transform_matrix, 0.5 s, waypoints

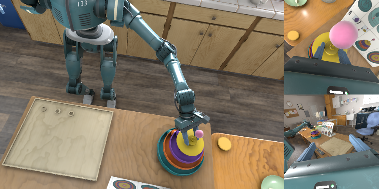R 269 -307 1204, 69 72 -7, 72 -69 9, 110. L 600 639 1000, 53 37 -76, 57 -82 0, 43. Base. Camera 881 375 1790, -51 2 -86, -13 99 10
right matrix: -0.015 0.719 0.695 0.269 0.112 -0.689 0.716 -0.307 0.994 0.088 -0.070 1.204; gripper: 0.110
left matrix: 0.622 0.574 0.532 0.600 0.439 -0.819 0.370 0.639 0.648 0.004 -0.761 1.000; gripper: 0.043
base: 0.000 0.000 0.000

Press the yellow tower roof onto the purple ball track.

left matrix: 0.622 0.574 0.533 0.600 0.439 -0.819 0.370 0.637 0.648 0.004 -0.761 0.987; gripper: 0.033
